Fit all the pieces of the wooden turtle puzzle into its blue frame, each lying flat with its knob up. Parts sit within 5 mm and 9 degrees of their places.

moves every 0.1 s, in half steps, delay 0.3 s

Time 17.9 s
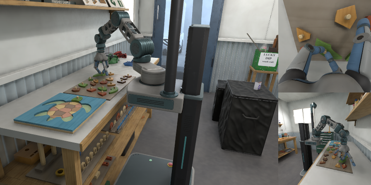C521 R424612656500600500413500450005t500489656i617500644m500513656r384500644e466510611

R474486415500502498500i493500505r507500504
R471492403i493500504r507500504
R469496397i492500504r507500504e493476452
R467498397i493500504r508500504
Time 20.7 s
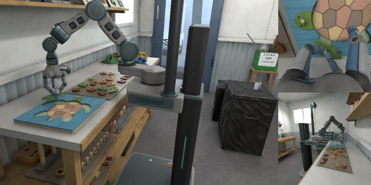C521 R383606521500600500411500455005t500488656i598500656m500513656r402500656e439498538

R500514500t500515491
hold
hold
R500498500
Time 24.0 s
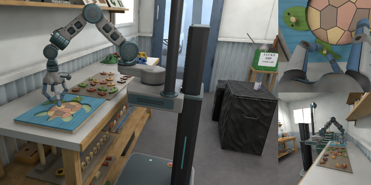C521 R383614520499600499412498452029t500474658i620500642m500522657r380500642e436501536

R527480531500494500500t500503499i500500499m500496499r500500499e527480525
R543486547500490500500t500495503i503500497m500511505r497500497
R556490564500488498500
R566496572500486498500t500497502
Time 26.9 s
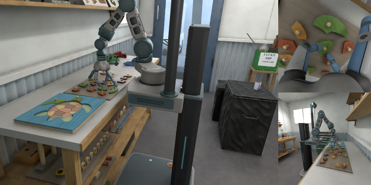C521 R438612580500600500440500420025t500478658i624500638m500522657r376500638e479488576

Rt500512493i498500502m500482490r502500502
Rt500505498i500500501m500492497r500500501
Rt500513493i498500502m500480488r502500502
Rt500523486i494500505m500467476r506500505
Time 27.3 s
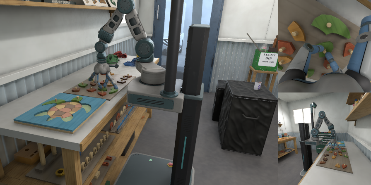C521 R438616580500600500440500420012t500484657i624500638m500516657r376500638e477490576

R500498500t500526482i493500506m500462469r507500506
R500486500t500524484i493500505m500464472r507500505
R498472498t500523485i493500505m500465473r507500505
R494460490500504500500t500522485i493500505m500466473r507500505
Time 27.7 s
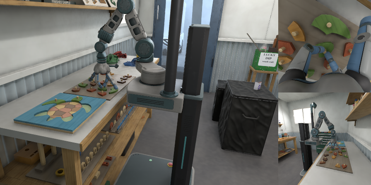C521 R438616580500600500440500420006t500488655i621500640m500512656r379500640e477490576

R487454478500510500500t500522486i493500505m500466474r507500505
R471458457500520500500i493500505m500467475r507500505
R458470435500530498500i493500504r507500504
R444482412500538498500t500521486i493500504r507500504
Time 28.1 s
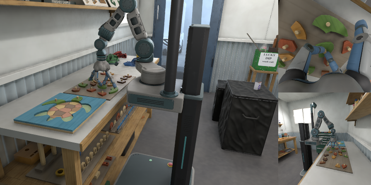C521 R438610580500600500439500420005t500488655i613500647m500512656r387500647e481487575

R437490396500546500500i493500504r507500504
R433496390500550500500i493500504r507500504
R433500390500550500500
R431502392498550502500
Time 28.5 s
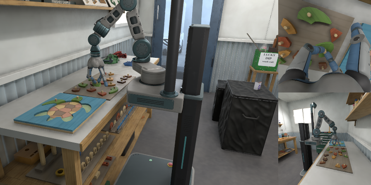C521 R427603564500600500422501438005t500488655i604500652m500512656r396500653e476486567

R433500392498550502500
R433500392500550500500
R433500390500548500500
R433500390500548502500
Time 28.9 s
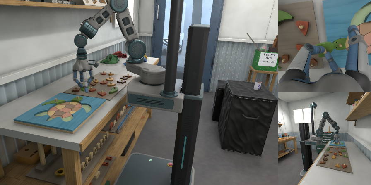C521 R415603543501600500406501467005t500488655i599500656m500512656r401500656e465488557

R433500392500550502500
R433500392500550502500
R433500392498550502500
R439500398498546502500
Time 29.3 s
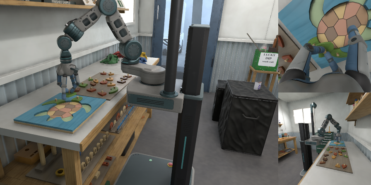C521 R400603519501600501400501503005t500488655i598500656m500512656r402500656e451493542

R445502408500542502500
R454504427500534502500
R466508445500524502500
R479516469498514502500
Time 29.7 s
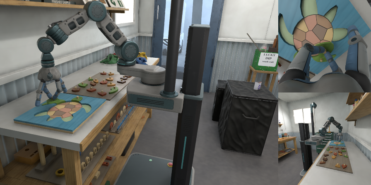C521 R385603494501600500409501542005t500488655i598500656m500512656r402500656e437502522

R488522486498508502500
R496528496
R500528498
R502520498
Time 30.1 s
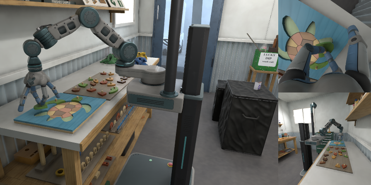C521 R378605484501600500417500556005t500488655i598500656m500512656r402500656e433507516

R500506500500500500500
hold
hold
hold
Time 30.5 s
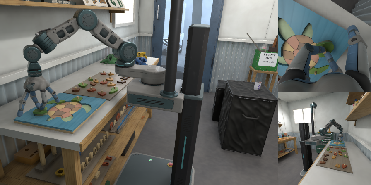C521 R378610483500600500418500557005t500488655i598500656m500512656r402500656e432509514

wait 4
R502502502502494502500
R504504502502490504500
R502504500502492502500
R502504500
R500508500500500500500
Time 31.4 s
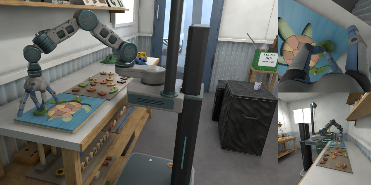C521 R378611483500600500417499556005t500488655i598500656m500512656r402500656e432509514

R500512500
R500514500
R500512500500498500500e498512504
R500510502
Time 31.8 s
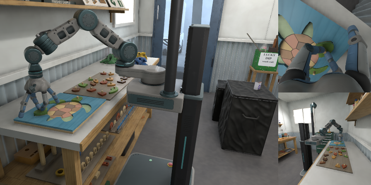C521 R378612483499600501415498553005t500488655i598500656m500512656r402500656e432509514

R498504500
R498502500
R500502502
R500500502
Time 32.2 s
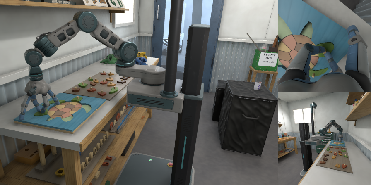C521 R378614483499600501415498552005t500488655i598500656m500512656r402500656e431511514

hold
Rt500516491m500474482
Rt500506497m500490495
Rt500499500m500501500
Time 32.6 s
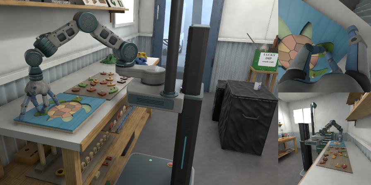C521 R378615483499600501415498552005t500488655i598500656m500512656r402500656e431511514

Rt500497500m500503500
R500502500t500495500m500505500
Rt500493500i513500493m500508500r487500493
Rt500493501i515500491m500507501r485500491
Rt500494502i515500491r485500491
R502498500t500495502i510500492r490500493
R502486500t500496502i510500492r490500492
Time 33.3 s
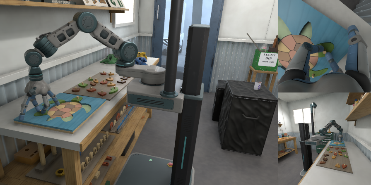C521 R378615483499600501415498552015t500483655i600500655m500517656r400500655e431511514

R500476502m500501501
R502472508t500500501i506500495r494500495
R503474520500498500500t500502500i505500496r495500495
R509478542
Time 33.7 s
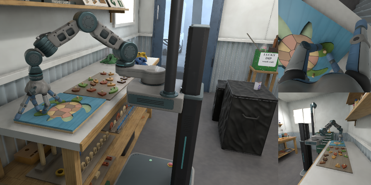C521 R378614483499600501415498552026t500476657i616500645m500521657r384500645e432511514

R512484562500498500500
R516490582500496500500
R517496597500496500500i501500499
R519498605500496498500
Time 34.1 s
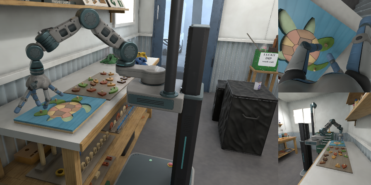C521 R379608489498600501414498551026t500477658i623500639m500522658r377500639e435505521

R519500605500496498500
R519500603500496498500
R521500603500494500500
R521500605
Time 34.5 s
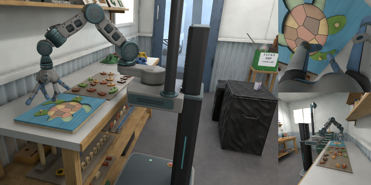C521 R382607507498600501413498549026t500477658i624500638m500522658r376500638e438501531

R519500605500496498500
R519500603500496498500
R519500603500496500500
R519498603500496500500
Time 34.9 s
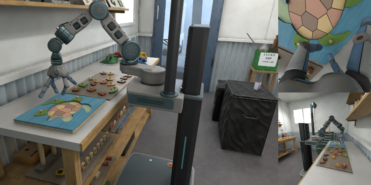C521 R387607530498600500411498546026t500477658i624500638m500522658r376500638e443498545

R521500603502496498500
R519500603502496498500
R519500603500496500500e522504559
R521498605500496500500
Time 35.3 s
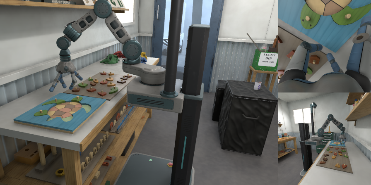C521 R391607552499600500410499543026t500477658i624500638m500522658r376500638e447496557

R521500605500496500500
R519500603500496500500
R519500603500496500500
R519500605502496500500
